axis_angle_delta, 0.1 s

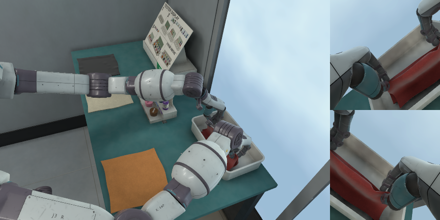R 993 -205 82, 0 0 -100, 99 16 0, 5, tips 19 49 152, 31 72 155, 6 77 153. L 989 -7 94, 0 0 -100, -99 14 0, 0, tips 23 -55 150, 29 -72 154, 6 -67 154. Base. Camera 457 -675 968, 28 65 -70, 93 -36 4

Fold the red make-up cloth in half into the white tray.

right position: 0.9 0.0 -0.9; rotation: -0.29 -0.95 -0.15 0.2; gripper: 0.0; thumb: 0.5 2.5 -1.0; index: -0.2 -1.8 -0.8; middle: 0.0 -0.6 -0.2
left position: 1.1 0.1 -0.9; rotation: 0.19 -0.94 0.30 0.3; thumb: 0.1 -1.8 -0.8; index: 0.0 1.6 -0.6; middle: 0.1 0.9 -0.5
base: 0.0 0.0 0.0
